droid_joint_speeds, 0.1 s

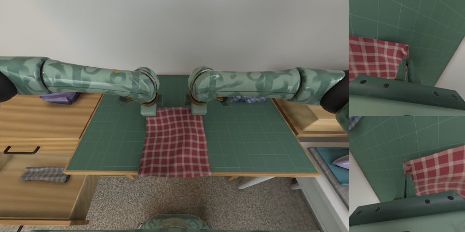R joints 96 27 -96 107 88 -96 23, 542 -81 877, 41 0 -91, -91 1 -41, 2. L joints 104 27 -105 108 88 -87 23, 539 86 874, 41 0 -91, 91 -1 41, 8. Torso joints 254. Base. Head 0 52. Camera 178 0 1282, 62 0 -78, 0 -100 0

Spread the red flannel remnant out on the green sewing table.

[-0.25, -0.08, -0.04, -0.31, -0.89, 0.32, -0.11, 0.98, -0.25, -0.10, -0.06, -0.30, -0.86, 0.20, 0.04, 0.93, 0.000, 0.000, 0.000, 0.00, 0.00, 0.00]
